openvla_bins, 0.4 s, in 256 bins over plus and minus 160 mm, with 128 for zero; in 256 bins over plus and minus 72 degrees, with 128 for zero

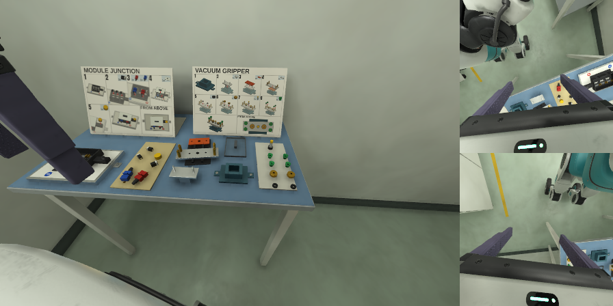R 376 97 152, 0 75 66, -94 -22 25, 128. L -248 6 201, 0 75 66, -94 -22 25, 128. Base. Head 19 41. Camera 430, 0 -75 -66

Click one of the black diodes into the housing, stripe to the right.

128 128 128 128 128 128 255 128 128 128 128 128 128 255 179 123 109 128 128
